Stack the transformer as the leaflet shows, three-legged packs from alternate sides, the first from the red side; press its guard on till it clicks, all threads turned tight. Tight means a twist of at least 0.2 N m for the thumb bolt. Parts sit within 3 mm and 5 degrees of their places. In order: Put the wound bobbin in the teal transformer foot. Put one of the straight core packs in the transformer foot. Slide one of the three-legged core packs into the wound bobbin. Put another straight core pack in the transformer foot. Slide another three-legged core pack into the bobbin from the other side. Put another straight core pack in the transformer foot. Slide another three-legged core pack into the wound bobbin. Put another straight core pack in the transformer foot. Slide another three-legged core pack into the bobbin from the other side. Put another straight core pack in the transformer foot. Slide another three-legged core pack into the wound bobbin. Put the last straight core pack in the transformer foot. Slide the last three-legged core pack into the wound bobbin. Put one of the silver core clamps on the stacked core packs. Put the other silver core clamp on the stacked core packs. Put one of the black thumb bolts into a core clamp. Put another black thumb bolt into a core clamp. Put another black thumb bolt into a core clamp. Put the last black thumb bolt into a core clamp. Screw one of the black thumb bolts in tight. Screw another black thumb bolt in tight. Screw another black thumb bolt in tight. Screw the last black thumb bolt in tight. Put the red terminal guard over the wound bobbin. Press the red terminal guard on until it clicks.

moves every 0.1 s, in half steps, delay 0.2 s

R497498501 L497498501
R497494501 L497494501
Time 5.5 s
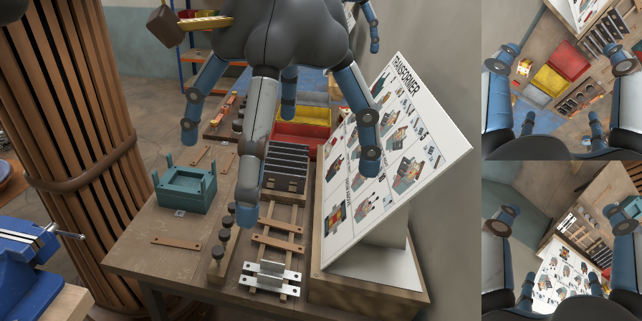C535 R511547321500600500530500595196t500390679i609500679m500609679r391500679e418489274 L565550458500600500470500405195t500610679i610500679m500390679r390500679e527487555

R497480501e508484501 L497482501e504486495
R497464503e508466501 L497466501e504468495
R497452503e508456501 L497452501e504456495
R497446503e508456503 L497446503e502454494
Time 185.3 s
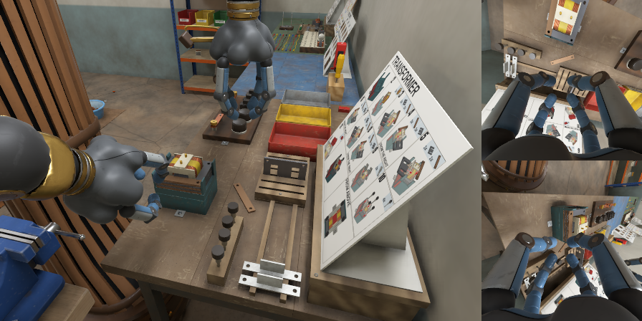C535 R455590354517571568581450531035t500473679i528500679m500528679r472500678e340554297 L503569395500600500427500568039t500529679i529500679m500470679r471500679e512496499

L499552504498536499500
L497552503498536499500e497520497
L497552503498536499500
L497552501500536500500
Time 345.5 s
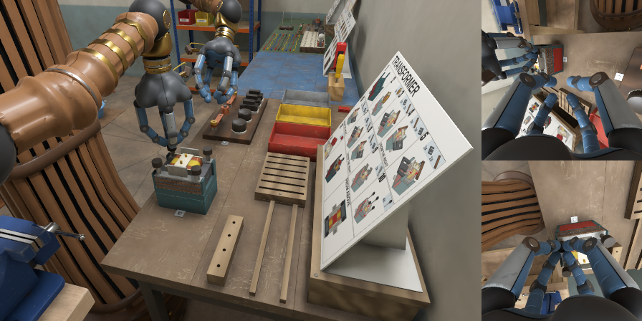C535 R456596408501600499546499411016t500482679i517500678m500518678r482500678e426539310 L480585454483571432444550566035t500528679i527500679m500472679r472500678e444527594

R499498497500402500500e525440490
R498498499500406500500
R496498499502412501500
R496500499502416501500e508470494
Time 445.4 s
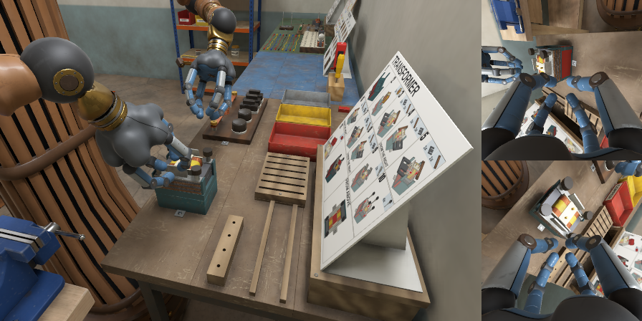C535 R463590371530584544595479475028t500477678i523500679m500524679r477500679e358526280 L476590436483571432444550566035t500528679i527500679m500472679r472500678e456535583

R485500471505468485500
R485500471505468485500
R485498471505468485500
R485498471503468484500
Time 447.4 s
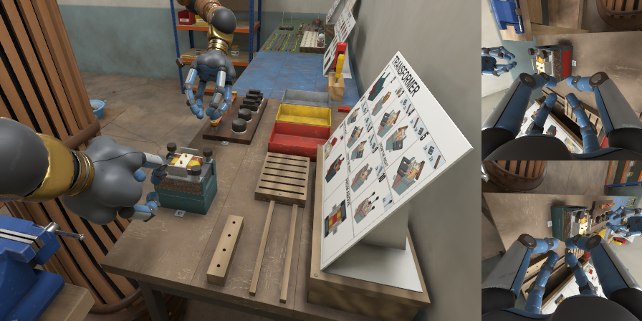C535 R455590354517571569581450531028t500477678i523500679m500524679r477500679e342527282 L476590436483571432444550566035t500528679i527500679m500472679r472500678e456535584

B500501496
B499505485
B499511470
B498517456
B498521444
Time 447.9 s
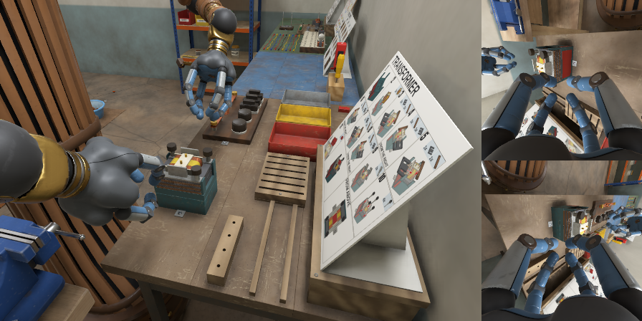C535 R452590352519570568582450528028t500477678i523500679m500524679r477500679e334527285 L476590434480571432446550568035t500528679i527500679m500472679r472500678e462535581

B498524436
B498525433
B498525433
B498523436
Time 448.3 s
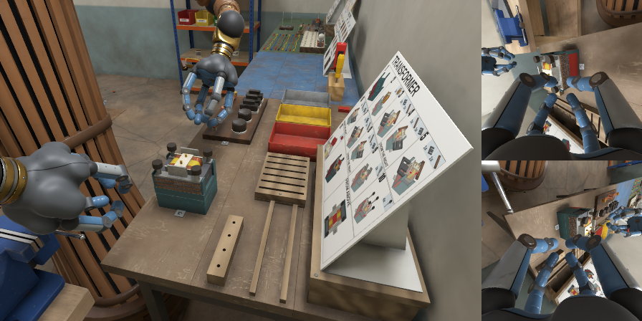C535 R436590347531571564586450513028t500477678i523500679m500524679r477500679e307527303 L474590424469571437459550576035t500528679i527500679m500472679r472500678e488535570

B498520443
B499516455
B499511469
B499505484
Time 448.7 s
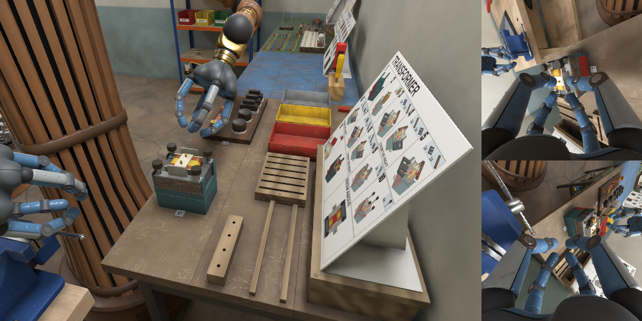C535 R421590345542571557587450499028t500477678i523500679m500524679r477500679e289527320 L470590414458571443472550582035t500528679i527500679m500472679r472500678e506535558

hold
hold
hold
R499498502 L499498502
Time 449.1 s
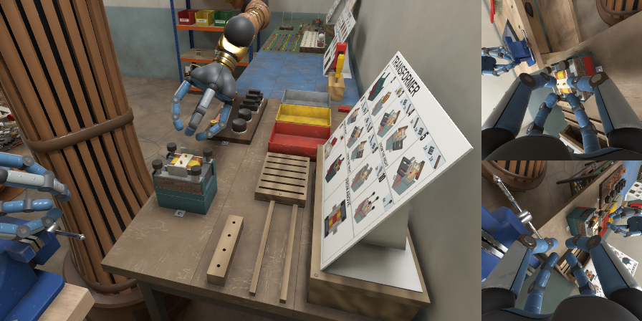C535 R415590345545571555586450494028t500477678i523500679m500524679r477500679e282527327 L469590410455571446477550584035t500528679i527500679m500472679r472500678e513535552

hold
hold
hold
hold
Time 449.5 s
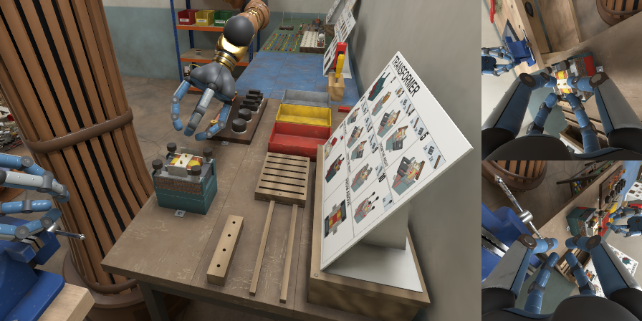C535 R415590344545571555586450494028t500477678i523500679m500524679r477500679e282527327 L469590410455571446477550584035t500528679i527500679m500472679r472500678e513535552

L517498517503498499500t500502500i502500500m500498500r499500500
L540498537505498498500t500505500i506500500m500495500r495500500
L560498553508498496500t500505500
L573498564510496495500
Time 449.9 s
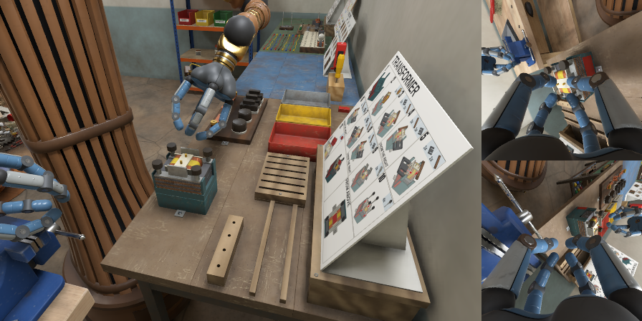C535 R415590344545571555586450494028t500477678i523500679m500524679r477500679e282527327 L470590411456572446477549584036t500528679i527500679m500472679r472500678e513534553

L578498567512496496500
L578498567512496496500e493450538
L576498567512496496500e494450536
L578498567513494494500e491454531
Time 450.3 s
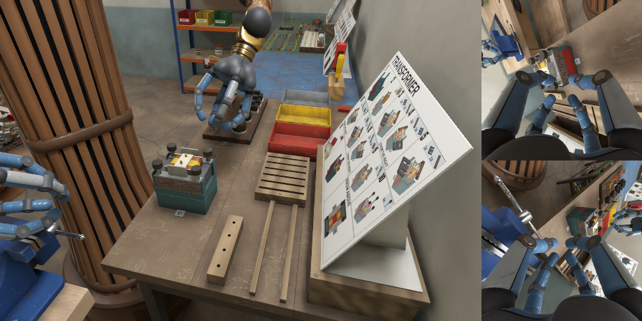C535 R415590345545571555586450494028t500477678i523500679m500524679r477500679e282527327 L488590426460577451475543587045t500533679i533500679m500468679r468500678e509522566

L577498565513496494500e492458529
L576498567512496496500e492462523
L576498567512494496500e493464521
L579498566511494493500e493464519
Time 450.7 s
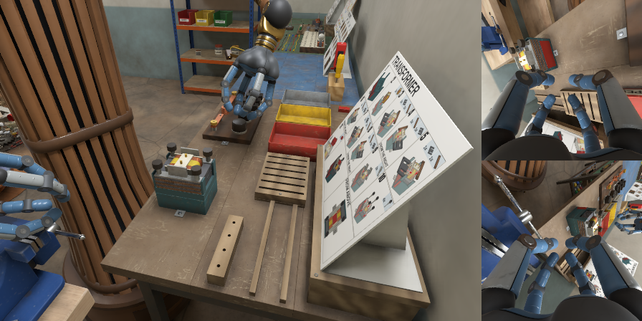C535 R415590344545571555586450494028t500477678i523500679m500524679r477500679e282527327 L505590441465583456474536590046t500533679i533500679m500468679r467500678e507513573

L577498565511496493500e495468515
L576498567513496494500e499466510
L576498567513494494500e499468508
L577498565511494493500e500472506
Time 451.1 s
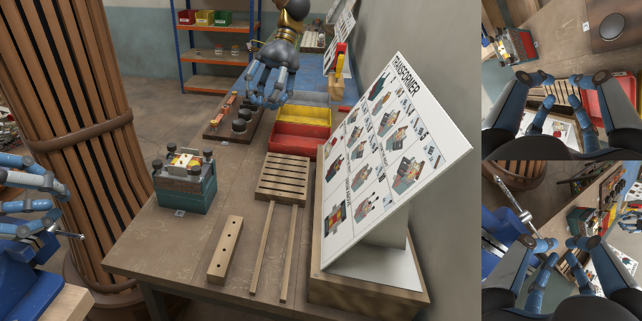C535 R415590344545571555586450494028t500477678i523500679m500524679r477500679e282527327 L521590455469587461471531591046t500533679i533500679m500468679r467500678e505507577

L576498567511494493500e501474504
L576500567513494494500e504478499
L576502567513496492500e504478499
L575504564511496491500e508480494
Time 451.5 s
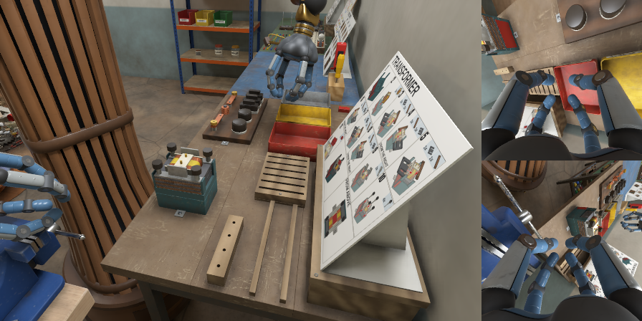C535 R415590344545571555586450494028t500477678i523500679m500524679r477500679e282527327 L539590470474591467469524592046t500533679i533500679m500468679r467500678e504501579

L577508565511494493500e508482494
L577512565511494493500e512488489
L575516564511494491500e513496488
L573520564513494492500e513500486
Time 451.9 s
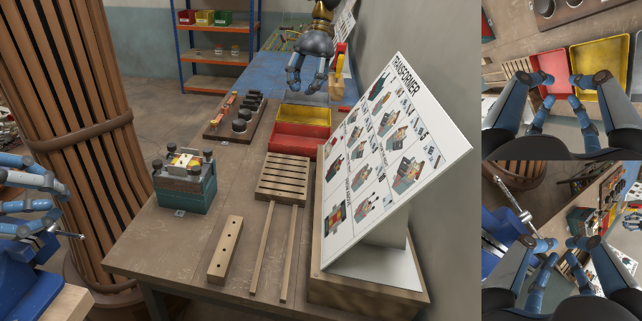C535 R415590345545571555586450494028t500477678i523500679m500524679r477500679e282527327 L559592487480595475466517592046t500533679i533500679m500468679r467500678e505497578

L571524563511494491500e519500481
L572528561511494491500e520502479
L572532561511494491500e518508479
L571536558511494491500e519514475
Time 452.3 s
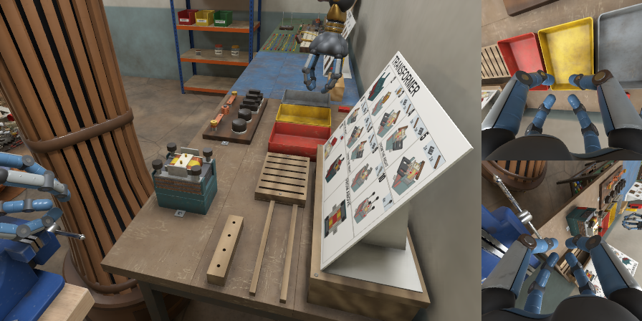C535 R415590345545571555586450494028t500477678i523500679m500524679r477500679e282527327 L574596499485597481463512592046t500533679i533500679m500468679r467500678e507497576

L568540560512494489500e523518472
L569542558512494489500e524520468
L567546557511492491500e520526467
L566548555510494491500e524530462
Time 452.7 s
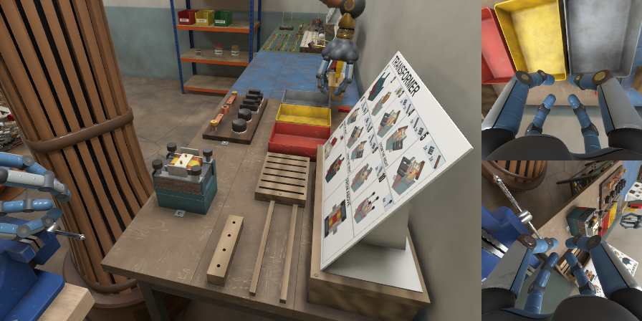C535 R415590345545571555586450494028t500477678i523500679m500524679r477500679e282527327 L590604513491599489459507591046t500533679i533500679m500468679r467500678e511500571

L566546555510494489500e525528460
L561544551512494489500e524530455
L546532539509496493500e520526460
L528520524506498494500e514516473
